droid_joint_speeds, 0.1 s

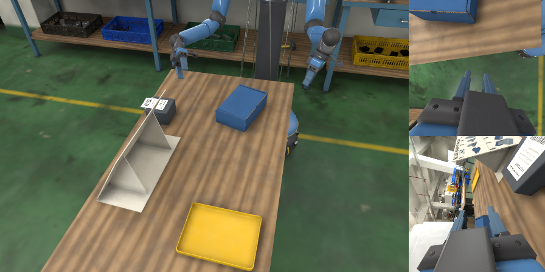R joints 26 16 79 70 -56 -9, 683 -319 188, 87 44 -24, -1 -47 -88, 49. L joints 13 22 94 18 -109 -115, 575 263 156, 17 -27 -95, -92 29 -24, 29. Torso joints 724. Base. Camera 1931 198 1027, -69 -23 -69, -29 96 -4

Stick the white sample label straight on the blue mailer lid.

[0.00, -0.01, 0.03, -0.01, 0.00, 0.02, 0.48, 0.01, -0.01, 0.01, 0.01, -0.01, -0.01, 0.69, 0.000, 0.062, -0.286, -0.01]
